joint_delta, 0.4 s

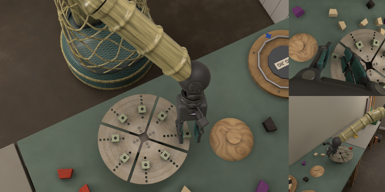R joints 138 2 30 95 117 43 87, 847 -16 154, 42 -17 -89, -37 -93 0, 38. Torso joints 587. Camera 1025 -251 1290, -29 14 -95, 42 91 0

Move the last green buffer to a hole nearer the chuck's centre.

R491492492504487483517500
